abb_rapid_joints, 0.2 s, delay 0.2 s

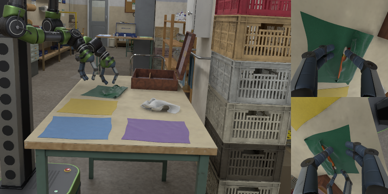R joints -48 -21 108 -47 -73 -100, 337 -80 947, 14 -4 -99, -91 38 -14, 30, tips 0 -24 146, 12 23 147, -12 23 147. L joints -27 -13 93 -27 -39 -139, 433 78 897, 12 -4 -99, 99 -4 13, 26, tips 0 22 146, 12 -21 147, -12 -21 147. Torso joints 834. Base. Camera 666 -1804 1286, -1 97 -25, 100 2 5
T_ROB_R: MoveAbsJ [-47.7,-21.3,108.4,-47.1,-72.8,-100.2], vmax, fine, tool0;
T_ROB_R: g_MoveTo 29.7;
T_ROB_R: Set_thumb [0.0,-24.0,145.8];
T_ROB_R: Set_index [11.5,22.8,146.6];
T_ROB_R: Set_middle [-11.5,22.9,146.8];
T_ROB_L: MoveAbsJ [-27.3,-12.7,93.3,-27.2,-38.9,-139.5], vmax, fine, tool0;
T_ROB_L: g_MoveTo 25.5;
T_ROB_L: Set_thumb [0.0,21.8,145.7];
T_ROB_L: Set_index [11.5,-20.9,147.0];
T_ROB_L: Set_middle [-11.5,-20.9,146.6];
Set_torso [834.4];
Set_base [0.0,0.0,0.0];

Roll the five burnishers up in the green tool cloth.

T_ROB_R: g_MoveTo 29.8;
T_ROB_R: Set_thumb [0.0,-23.6,145.8];
T_ROB_R: Set_index [11.5,22.9,146.6];
T_ROB_R: Set_middle [-11.5,22.8,146.7];
T_ROB_L: MoveAbsJ [-25.5,-16.2,102.1,-20.2,-47.9,-148.2], vmax, fine, tool0;
T_ROB_L: g_MoveTo 28.7;
T_ROB_L: Set_thumb [0.0,23.6,145.7];
T_ROB_L: Set_index [11.5,-22.6,147.0];
T_ROB_L: Set_middle [-11.5,-22.8,146.7];
Set_base [0.1,0.1,0.0];
